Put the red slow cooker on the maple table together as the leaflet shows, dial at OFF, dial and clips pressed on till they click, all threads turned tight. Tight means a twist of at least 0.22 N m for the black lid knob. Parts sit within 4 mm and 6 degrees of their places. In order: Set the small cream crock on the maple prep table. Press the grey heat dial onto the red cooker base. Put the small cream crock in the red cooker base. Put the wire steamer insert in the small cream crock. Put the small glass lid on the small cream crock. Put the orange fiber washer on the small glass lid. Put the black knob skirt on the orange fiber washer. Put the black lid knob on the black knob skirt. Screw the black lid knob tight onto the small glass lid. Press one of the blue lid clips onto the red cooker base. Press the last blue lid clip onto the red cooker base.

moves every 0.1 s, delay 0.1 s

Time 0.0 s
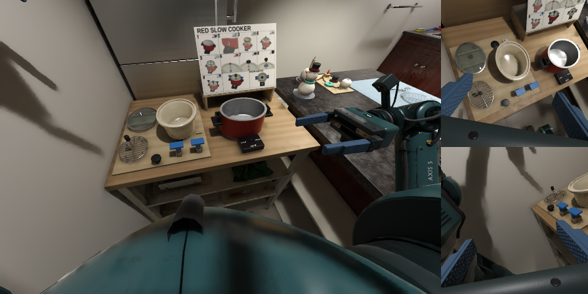C548 R550557309401515495498523597110e605596254 L424503343529578556592493463110e460468258 E490549

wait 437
B501498499
B504495496
B508490493
B512485490
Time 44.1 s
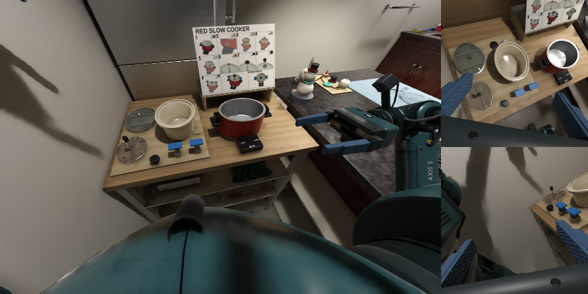C548 R552556310401515495499523597110e607596255 L426503345529578556592493462110e462468260 E490549

B515480487
B517476484
B520473482
B522470480
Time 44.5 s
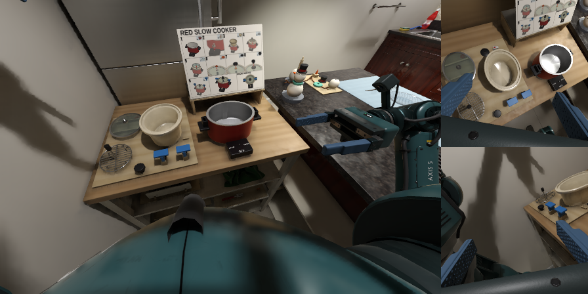C549 R558557314401515496499523597110e612597258 L433503348529578555592493462110e467469263 E490549

B525467477
B526465476
B527463475
B527462475
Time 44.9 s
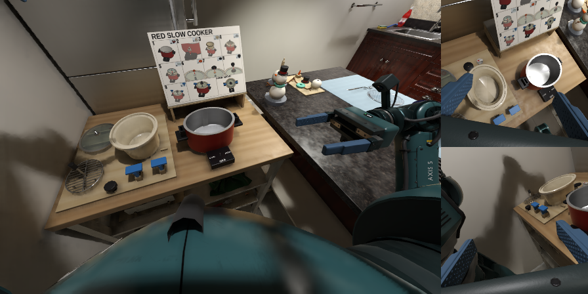C547 R555559315401515497500523597110e609598259 L430505352530578555592493461110e464471266 E490549

B527463475
B527463475
B526464476
B525466477
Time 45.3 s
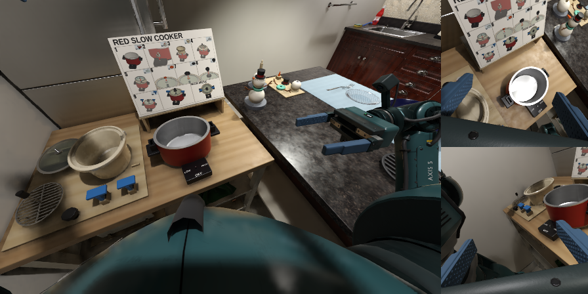C549 R556559313401515496499523597110e610599257 L430506348529578555592493462110e465471263 E490549

B523468479
B522471480
B519475483
B516479486
